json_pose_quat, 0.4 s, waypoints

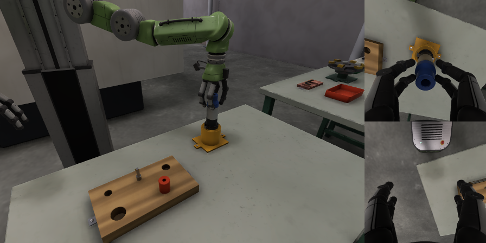R 381 -80 239, 0 0 -100, 0 100 0, 126, tips 18 -74 147, 18 74 147, -18 74 147, -18 -74 147. L 330 578 183, 0 0 -100, -51 86 0, 41, tips 19 29 146, 18 -28 147, -18 -28 147, -18 28 146. Base. Camera 932 268 497, -82 26 -51, 30 95 -1
{"right": {"position": [0.381, -0.080, 0.239], "rotation": [0.000, 0.000, -1.000, 0.001], "gripper": 0.126, "thumb": [0.018, -0.074, 0.147], "index": [0.018, 0.074, 0.147], "middle": [-0.018, 0.074, 0.147], "ring": [-0.018, -0.074, 0.147]}, "left": {"position": [0.330, 0.578, 0.183], "rotation": [0.001, -0.265, 0.964, 0.000], "gripper": 0.041, "thumb": [0.019, 0.029, 0.146], "index": [0.018, -0.028, 0.147], "middle": [-0.018, -0.028, 0.147], "ring": [-0.018, 0.028, 0.146]}, "base": [0.000, 0.000, 0.000]}

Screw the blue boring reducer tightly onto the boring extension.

{"right": {"rotation": [0.001, 0.000, -1.000, 0.000]}, "left": {"position": [0.330, 0.579, 0.182], "rotation": [-0.001, -0.668, 0.744, 0.001], "thumb": [0.019, 0.028, 0.146], "middle": [-0.018, -0.029, 0.147], "ring": [-0.018, 0.027, 0.146]}}
